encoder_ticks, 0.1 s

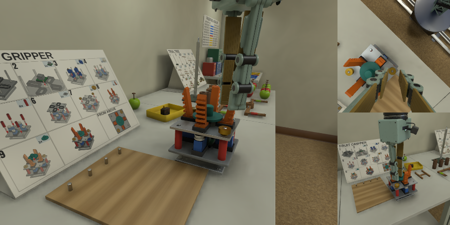R joints 25 36 117 0 26 144, 640 -279 188, 1 0 -100, -19 98 0, 31. Torso joints 158. Base. Camera 758 120 278, 3 -95 -31, -100 -3 2
2327,2456,3385,2050,2347,3691,31,158,0,0,2048

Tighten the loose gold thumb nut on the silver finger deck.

2327,2399,3420,2050,2373,3691,31,158,0,0,2048
